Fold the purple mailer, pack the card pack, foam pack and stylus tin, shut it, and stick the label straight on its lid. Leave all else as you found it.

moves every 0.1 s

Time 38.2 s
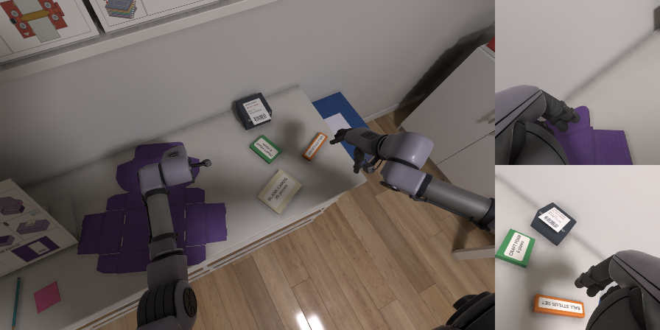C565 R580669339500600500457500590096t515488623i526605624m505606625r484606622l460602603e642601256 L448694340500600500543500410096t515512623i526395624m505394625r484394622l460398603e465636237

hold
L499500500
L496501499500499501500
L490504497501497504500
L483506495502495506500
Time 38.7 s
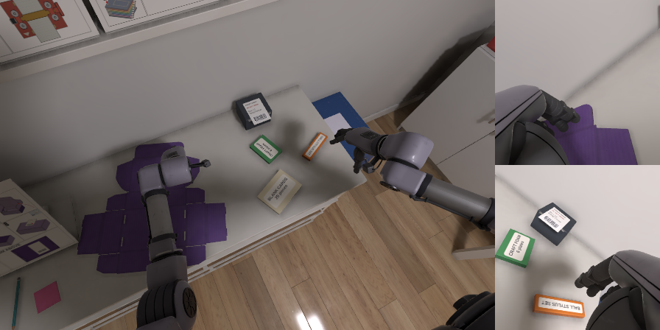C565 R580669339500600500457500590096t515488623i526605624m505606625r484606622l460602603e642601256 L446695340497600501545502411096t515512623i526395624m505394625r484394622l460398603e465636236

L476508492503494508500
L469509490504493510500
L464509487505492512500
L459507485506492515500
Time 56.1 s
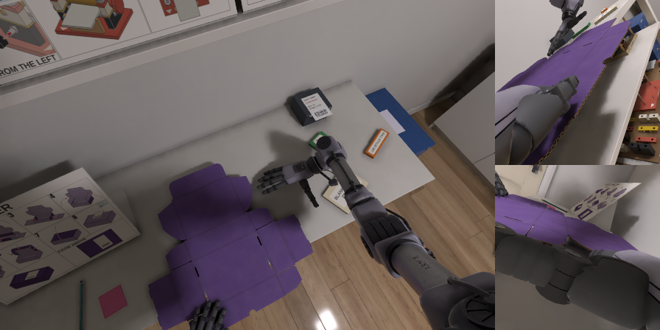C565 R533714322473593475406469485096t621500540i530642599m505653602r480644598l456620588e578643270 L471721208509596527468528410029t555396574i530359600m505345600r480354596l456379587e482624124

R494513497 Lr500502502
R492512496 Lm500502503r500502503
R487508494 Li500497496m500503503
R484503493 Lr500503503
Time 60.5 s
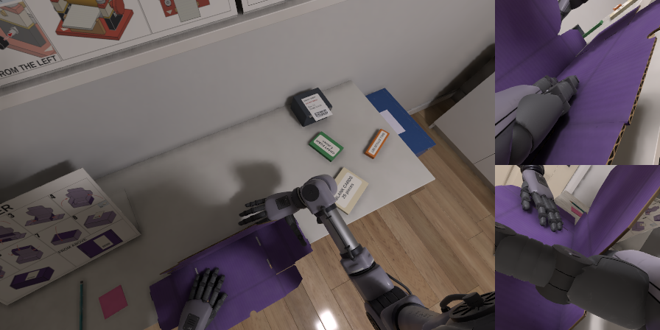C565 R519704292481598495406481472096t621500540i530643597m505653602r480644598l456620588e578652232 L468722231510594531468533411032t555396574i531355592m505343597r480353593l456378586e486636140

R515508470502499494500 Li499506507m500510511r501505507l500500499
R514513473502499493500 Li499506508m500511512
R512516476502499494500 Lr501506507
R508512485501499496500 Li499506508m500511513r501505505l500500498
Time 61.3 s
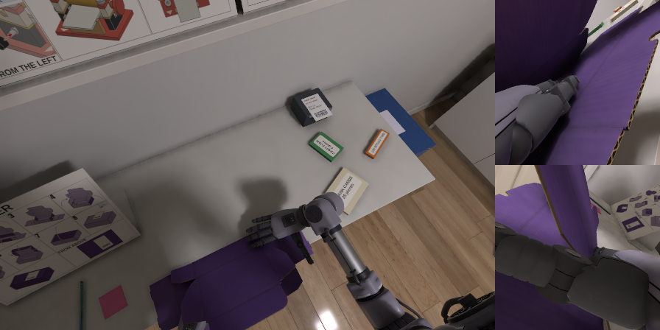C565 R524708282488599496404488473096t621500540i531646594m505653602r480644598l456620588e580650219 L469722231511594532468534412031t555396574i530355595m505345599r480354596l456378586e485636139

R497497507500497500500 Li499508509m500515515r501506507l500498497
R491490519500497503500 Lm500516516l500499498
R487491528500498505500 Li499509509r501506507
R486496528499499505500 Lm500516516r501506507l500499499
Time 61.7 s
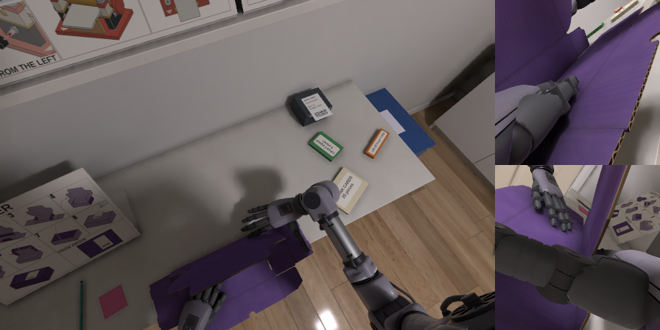C565 R520705291482598495406482472096t621500540i530643598m505653602r480644598l456620588e579651227 L469722231511594532468534412030t555396574i530356596m505345600r480355597l456379586e485636139

R489501522499500504500 Li499508508m500516516r501506507
R492504515499500503500
R495506511 Li499508508m500516515r501506507l500498497
R496505510500500501500 Lm500515514
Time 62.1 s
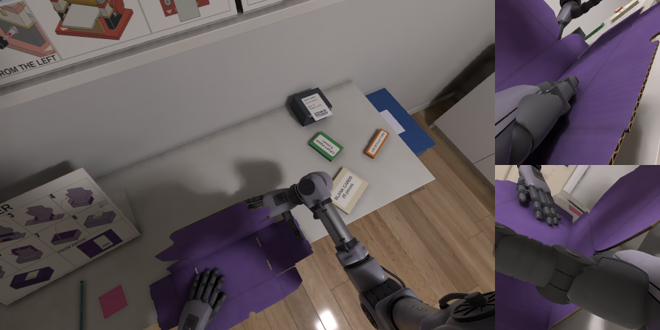C565 R516706297479598493407478472096t621500540i530643598m505653602r480644598l456620588e576652236 L469722231511594532468534412030t555396574i530356596m505345601r480355597l456377585e485636139

R496505508500500502500 Lr501505506
R498505509 L501510496m500516515r501507507l500499498
R504505513 L501501496i499508509m500517515r501508508l500499498
R512502517 L500492496492501502500
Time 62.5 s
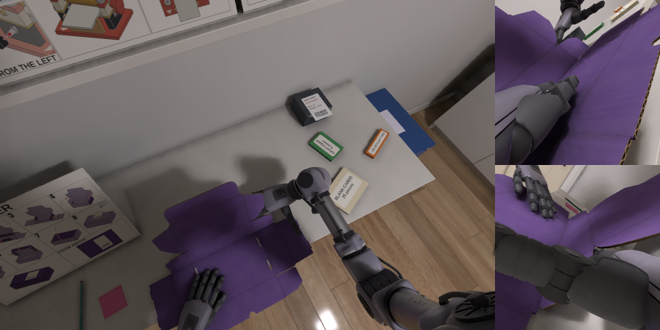C565 R516708303477597493407476472096t621500540i530643598m505653602r480644598l456620588e575652241 L469720231511594531467533411026t555396574i530360601m505350605r480359601l456379587e486636139

R526492517500500499500 L495484495493503502500i499506506m500515513r501505505l500499498
R537482515500500499500 L486478493494505501500i500503502m500511509r500503503l499498497
R542478514501500498500 L471478491496510501500i500496496m500508507r499495495
R541478514 L457480490498516501500i501493493m500493495r499494493
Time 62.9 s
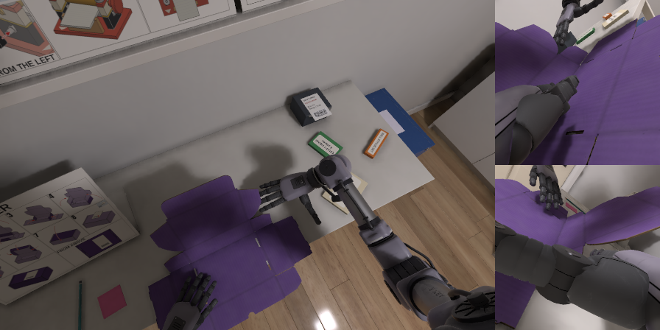C565 R532701310480598494407479472096t621500540i530643598m505653602r480644598l456620588e589647248 L460711228512596525456528414019t555396574i530362602m505363617r480360602l456379587e479635134

R536480512500500499500 L453482490498517501500i501494493m500489491r499494493
R532483511 L460485492498515501500m500489490
R519491507 L478492496499508500500m500492492
R506498502 Lm500494494
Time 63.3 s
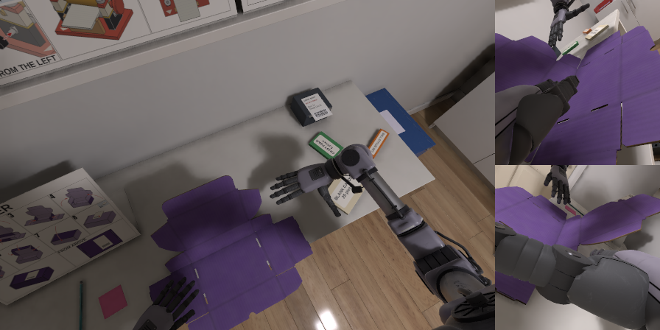C565 R543695313480598494406479472096t621500540i530643598m505653602r480644598l456620588e604639253 L446706225516597520442526423028t555396574i530357597m505349605r480356597l456379587e450632129

L500500499500500500500i500499500
L501500500
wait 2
L500501500
R501501500
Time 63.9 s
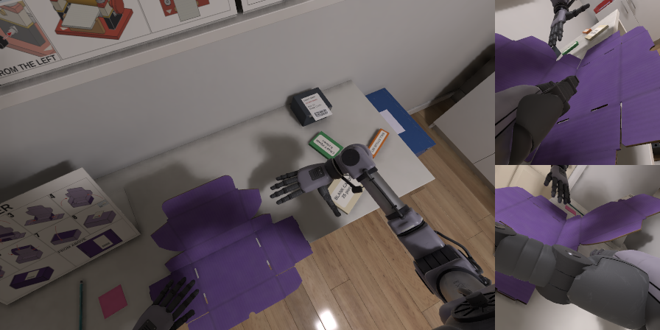C565 R543695313480598494406479472096t621500540i530643598m505653602r480644598l456620588e604639253 L446706225515597520442526423029t555396574i530356597m505347602r480356597l456379587e449632129

hold
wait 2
Lt501501501i500502502m500501501l500499499
Lt500505506i499509509m500524518r501509509
Lt497512513i498515514m500581520r505549524l505521515
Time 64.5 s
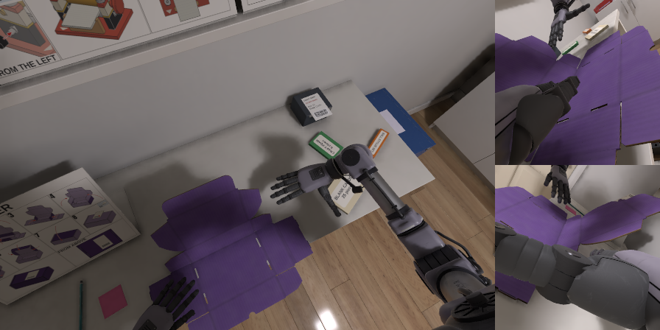C565 R543695313480598494406479472096t621500540i530643598m505653602r480644598l456620588e604639253 L446706225515597521442526423026t555397576i530360600m505353608r480357600l456379586e449632129

Lt489518517i497526519m500607480r509595503l514565513
Lt479519513m500581443r507593455l517582480
Lt483512507m500531445r503552439l511558454
Lt490506501i499508504r500511459
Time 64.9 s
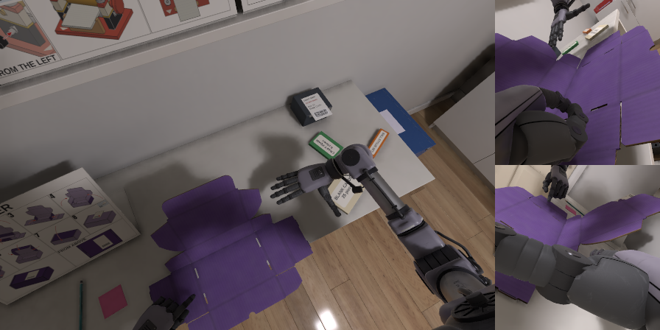C565 R543695313480598494406479472096t621500540i530643598m505653602r480644598l456620588e604639253 L446706225515597521442526423000t540416593i527384618m505460579r489461584l472457586e449632129

Lt497505503m500499493
Lt498503502m500500497r500500496l500500495
Ll500499496 B496500500
Lt499501501 B487500500
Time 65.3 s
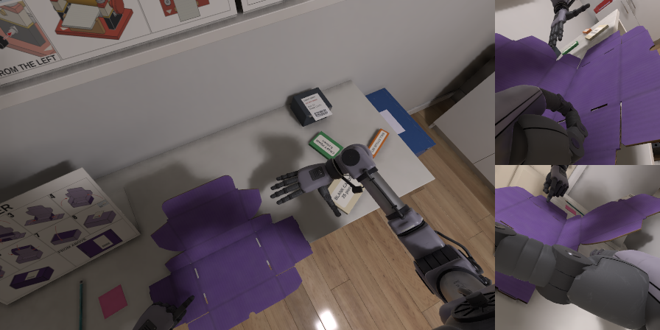C565 R543695313480598494406479472096t621500540i530643598m505653602r480644598l456620588e604639252 L446706225515597521442526423000t533422595i526390621m505460564r489463559l473464556e450632129

Lt500500499 B473501500
L502501497t500500499l500500499 B460501499
B449502499
B443502499
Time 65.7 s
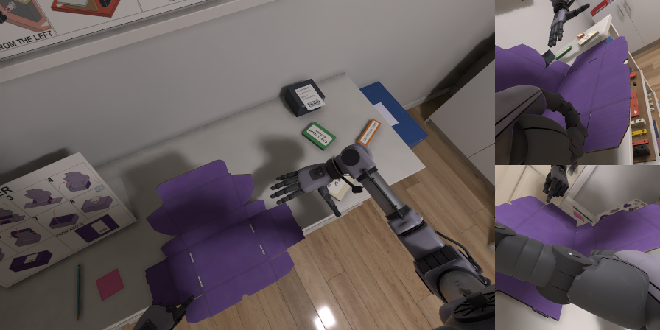C565 R546694314480598494406479472096t621500540i530643598m505653602r480644598l456620588e608639250 L449705226516597520442526423000t533422594i526390621m505460564r489463558l473464555e454632127

B440502499
B440502499
B444503499
B452502499
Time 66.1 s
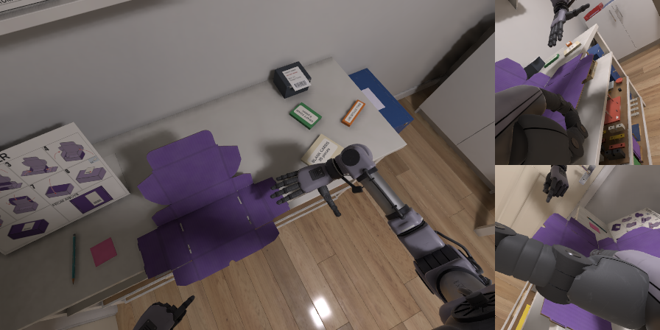C565 R545695309480598494406479473096t621500540i530643598m505653602r480644598l456620588e605639248 L447706221516597520441526423000t533422594i526390621m505460564r489463558l473464554e449632126

B463501499
B477501500
B490501500
hold
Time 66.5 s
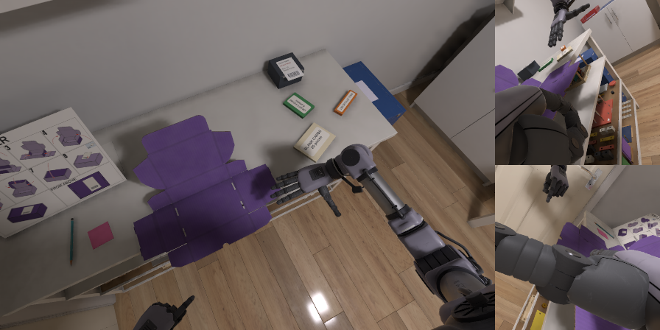C566 R545697313480598494406479471096t621500540i530643598m505653602r480644598l456620588e606641252 L449707224515597521442526423000t533422594i526390621m505460564r489463558l473464554e452634129

hold
hold
hold
hold
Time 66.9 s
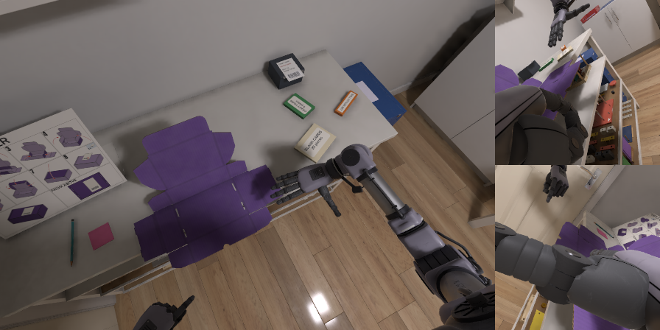C565 R545697313480598494406479471096t621500540i530643598m505653602r480644598l456620588e606641253 L448707224515597521442526423000t533422594i526390621m505460564r489463558l473464554e452634129

hold
R495504489500500501500 L501499517500503500500
R491508477499501503500 L502498534501505499500
R488510471499501504500 L502498545501506498500
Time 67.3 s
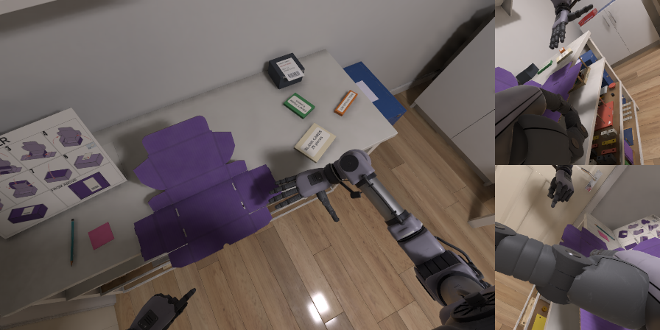C566 R543698308478597493407477472096t621500540i530643598m505653602r480644598l456620588e606642248 L449707232517596521439527425000t533422594i526390621m505460564r489463558l473464554e454639136

R486512466499501504500 L502498549501508499500
R484513463499501504500 L502497552501508499500
R484513463499501505500 L503497552501508499500
R485512464499501505500 L503498550501508499500
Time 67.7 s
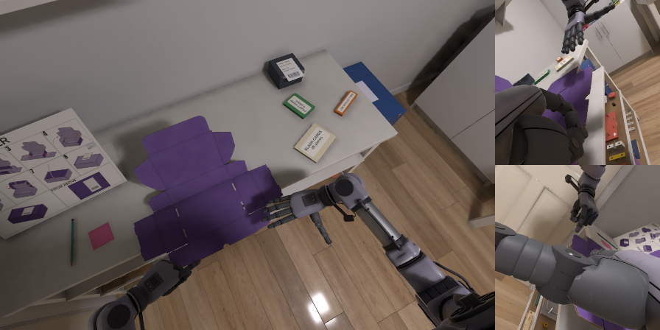C565 R537704293472596492408471474096t621500540i530643598m505653602r480644598l456620588e604645235 L450706253521596520432529433000t533422594i526390621m505460564r489463558l473464554e459651161

R485513463498501505500 L502497551501508499500
R485513463498501504500 L502497551501508499500
R484512464499501504500 L502497551501508499500
R484513464499501505500 L503497552501508499500
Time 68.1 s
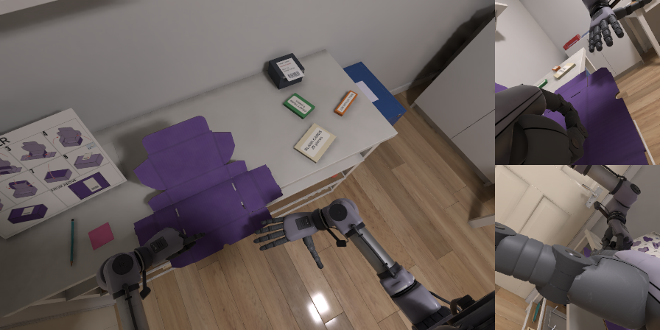C565 R531709278467594491409465476096t621500540i530643598m505653602r480644598l456620588e599646220 L451705273525595519425531441000t533422594i526390621m505460564r489463558l473464554e459654188

R484514466499501504500 L503498550501507499500
R482515470499501503500 L502500547501507499500
R479517474499501502500 L501503542501506499500
R477519480 L501510529501504500500
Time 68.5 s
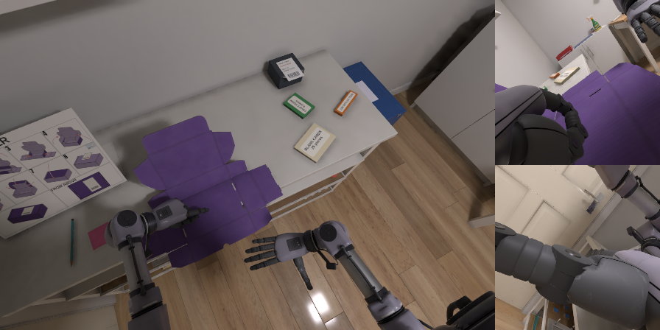C565 R521716263461592491411460478096t621500540i530643598m505653602r480644598l456620588e589648209 L452705297530594517419534452000t533422594i526390621m505460564r489463558l473464554e455649212

R478520484 L501516512
R483522489 L501519502
R489524496 L500518500
R495525502500500500500 L500517501
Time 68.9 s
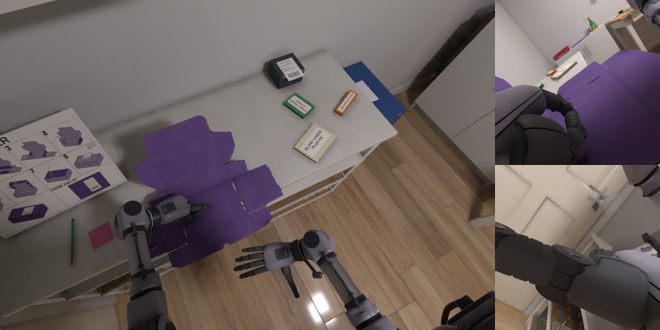C566 R514726258461592490411460478096t621500540i530643598m505653602r480644598l456620588e578650207 L452713300529594517418534453000t533422594i526390621m505460564r489463558l473464554e453647218

R497522504 L500515500
R495514512 L499510499500500500500
R491504522
R489500526
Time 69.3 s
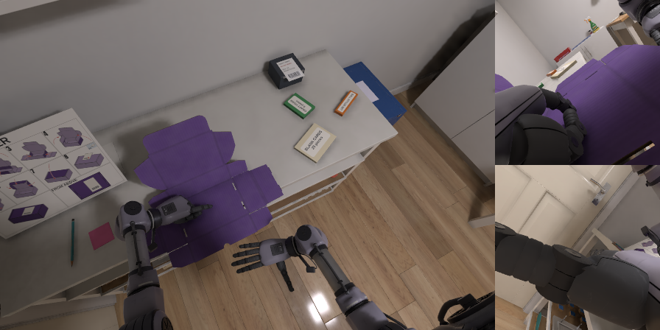C565 R511732263460591490411459478096t621500540i530643598m505653602r480644598l456620588e574652215 L452716300531593518419536454000t533420592i527384619m505460564r489463558l473464554e451646220

R489499523 Lt500503503i499506503
R493499515 Lt500503504i499507503
Lt500504504i499508503
L502506498t500504505i499509503
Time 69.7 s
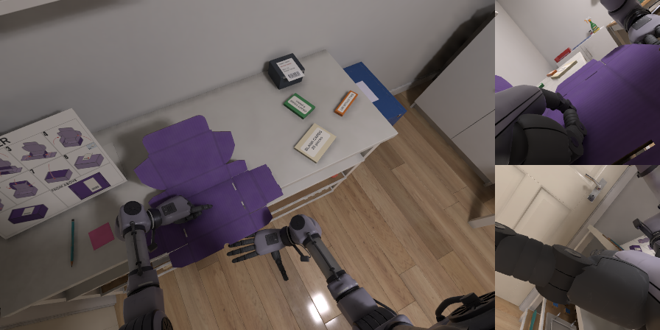C565 R508732270461591490411459478096t621500540i530643598m505653602r480644598l456620588e571654221 L452716300531593518419536454000t533420592i527385619m505460564r489463558l473464554e451646220

Lt500505505i499510504
hold
Li499510504
Lt500505505i499512504
R501499500 Li499513504
hold
Li499513504
R501500500 Lt499504505
hold
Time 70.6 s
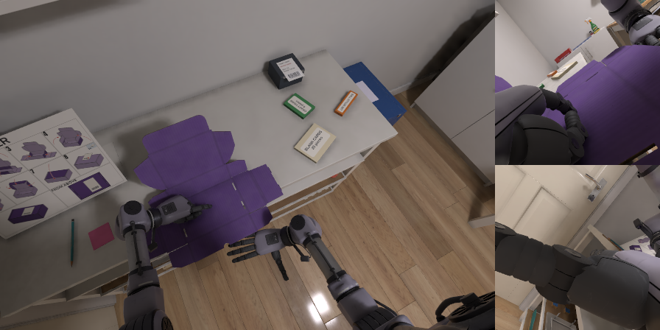C565 R508732270461591491411460478096t621500540i530643598m505653602r480644598l456620588e572654221 L452715301532593518419536454000t533422594i527387620m505460564r489463558l473464554e451646220

R501495499 Li499514505
R502486498
R502479498 Li498515505
R500477501500500499500
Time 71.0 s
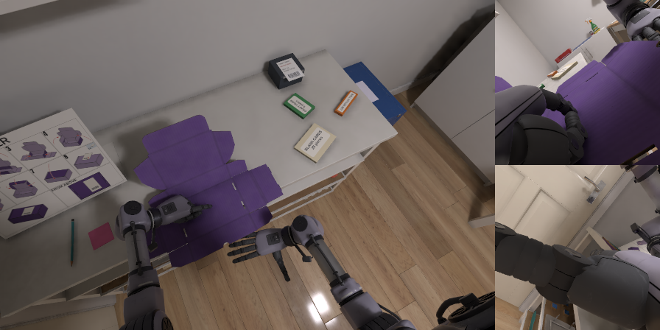C565 R508727269461592490411460478096t621500540i530643598m505653602r480644598l456620589e573653217 L453715301532593518419536454000t532422595i527388621m505460564r489463558l473464554e451646220

R498478504500500498500 Lt500504504i498515505
R497478507501500497500 Li498516505
R497478510502500497500
R496480513502500496500
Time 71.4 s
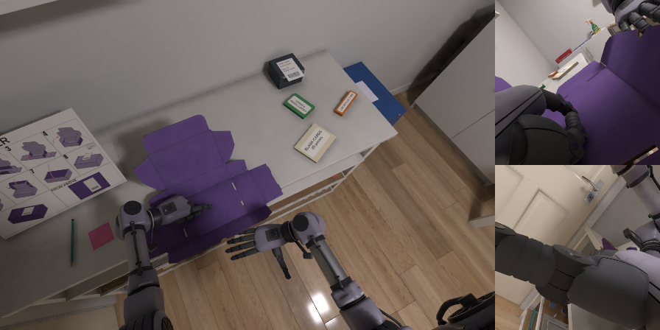C565 R508718272465593491409464478096t621500540i530643598m505653602r480644598l456619589e572653215 L453715301532593518419537454000t532422595i527388621m505460564r489463558l473464554e451646220

R494483515501500496500
R493485517501500496500
R492487520502500496500 Li498516504
R491491521501500495500
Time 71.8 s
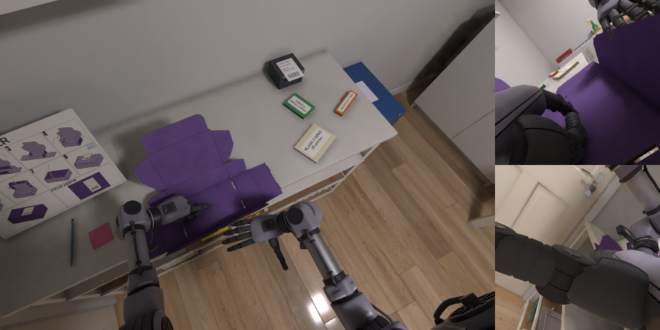C565 R506713278471595492407470477096t621500540i530643598m505653602r480644598l457618591e567653218 L453715301532593518419537453000t532423595i527389621m505460564r489463558l473464554e451646220

R490494522501501495500 Lt500503503i498516504
R491498522501501495500 Li498516504
R491503521501501496500
R491507520501501497500
